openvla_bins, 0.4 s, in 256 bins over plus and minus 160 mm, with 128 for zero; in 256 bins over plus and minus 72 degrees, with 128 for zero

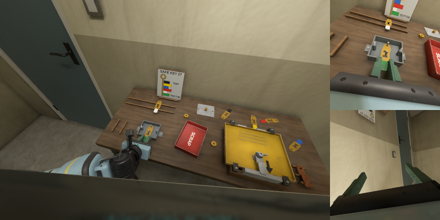R 137 -242 215, -57 -32 76, -77 54 -35, 110. L -91 131 616, 22 -24 94, 97 20 -17, 19. Base. Camera 1421, 0 -66 -75

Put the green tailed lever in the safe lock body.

128 128 128 128 128 128 255 128 129 129 128 128 128 0 128 128 128
